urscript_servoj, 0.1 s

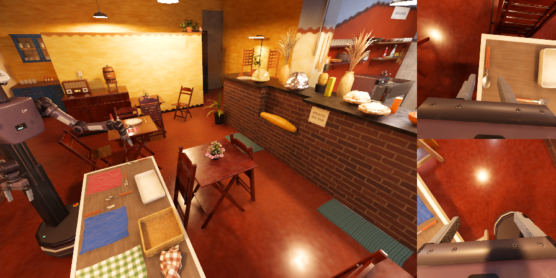R joints -8 10 16 120 1 -110 65, 391 -381 245, 3 -21 -98, -98 -18 0, 110. L joints 36 14 0 61 -15 -82 45, 670 363 215, 25 19 -95, 59 -81 0, 44. Torso joints 913. Base. Camera 1619 -957 1065, -14 86 -49, 99 15 -1
servoj([-0.1387, 0.1665, 0.2708, 2.0996, 0.0094, -1.9200, 1.1387]) # right
rq_move(0) # right
servoj([0.6279, 0.2430, 0.0018, 1.0710, -0.2667, -1.4257, 0.7818]) # left
rq_move(154) # left
set_torso([0.913])
set_base([0.000, 0.000, 0.0000])

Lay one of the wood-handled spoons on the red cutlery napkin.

servoj([-0.1349, 0.1686, 0.2737, 2.1064, 0.0143, -1.9308, 1.1312]) # right
servoj([0.6265, 0.2433, 0.0051, 1.0846, -0.2822, -1.4368, 0.7942]) # left
set_torso([0.888])
